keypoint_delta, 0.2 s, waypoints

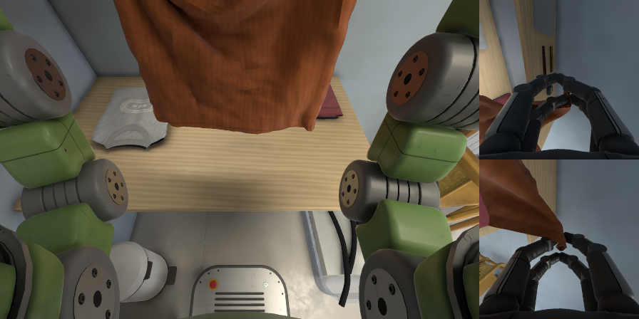R 268 -84 457, 8 31 95, -7 -95 31, 0, tips 18 -4 147, 18 11 148, -18 4 146, -18 -5 146. L -280 -83 459, 0 31 95, 0 -95 31, 0, tips 18 1 146, 18 -7 148, -18 8 141, -18 23 144. Base. Head 0 56. Camera 617, 0 83 56, 100 0 0

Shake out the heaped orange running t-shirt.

R500500500499500500500500500t501537473i500448457m500455461r500545461 L501501499t500466474i500549457m500533469r500460478 B500500500
